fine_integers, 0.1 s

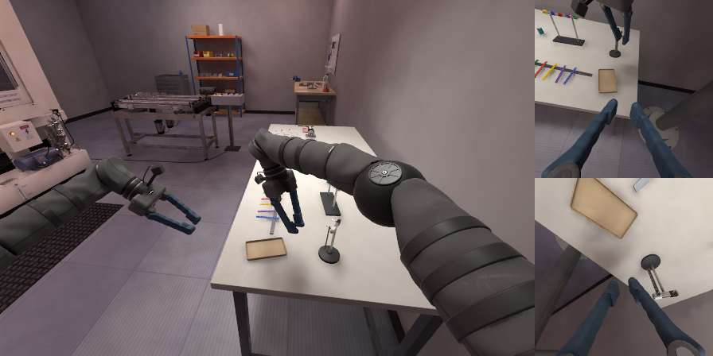R 587 -25 160, -23 -38 -90, 85 -53 0, 19. L 550 276 172, 0 -79 -62, -100 0 1, 26. Camera 110 9 601, 86 9 -51, 10 -99 0
58737,-2542,15951,24995,13934,-5819,1870,54973,27592,17238,16816,-16740,8125,2571

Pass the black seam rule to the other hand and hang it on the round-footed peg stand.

done
